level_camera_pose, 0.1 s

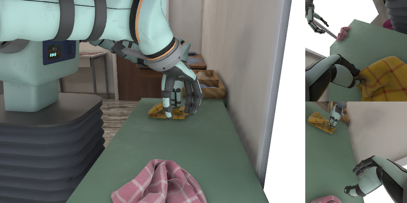R 52 154 439, -1 100 0, 80 1 60, 39, tips 13 14 105, 18 65 105, 4 65 105. L 76 248 766, 1 100 8, 8 -8 99, 0, tips 13 -31 105, 19 -40 105, 3 -39 106. Base. Camera 297, 0 29 96, 100 1 0
R513539360499600500580501560039t500500500i500500500m500500500 L519562441501600508508492599000t500500500i500500500m500500500 B500500500

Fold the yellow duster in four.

Rt500499500m500501500 L520564440501599512511488599000t501488496i498506497m501504497
